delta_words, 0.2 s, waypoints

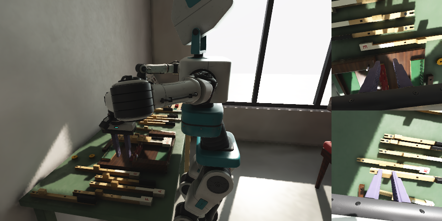R -162 402 1203, 0 100 1, 98 0 -18, 25. L -188 445 674, 2 99 12, -98 0 17, 36. Base. Camera 525, 0 34 94, 100 1 0

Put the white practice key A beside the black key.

R left 11 near 54 tipaway 0 close 10 L left 5 down 3 near 55 tipnear 3 B500500500
